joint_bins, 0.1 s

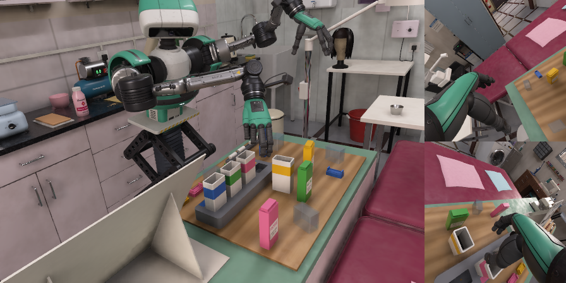R joints 102 38 -89 91 56 -101 100, 604 -212 161, 0 0 -100, 61 -79 0, 52, tips 15 13 124, 24 80 125, 7 80 125, -10 40 66, -22 39 59. L joints 116 42 -73 89 75 -92 45, 584 168 365, 1 -1 -100, -100 0 -1, 96, tips 15 12 123, 21 -106 124, 4 -106 125, -13 -107 122, -28 -104 102. Torso joints 211. Base. Camera 997 -918 546, -58 71 -40, 79 60 -9

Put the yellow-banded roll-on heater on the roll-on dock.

127 117 129 115 128 121 138 138 128 128 128 128 128 128 128 128 128 128 128 128 128 128 128 128 128 128 128 128 128 128 255 128 128 128 128 128 128 128 128 128 128 128 128 128 128 128 128 128 128 128
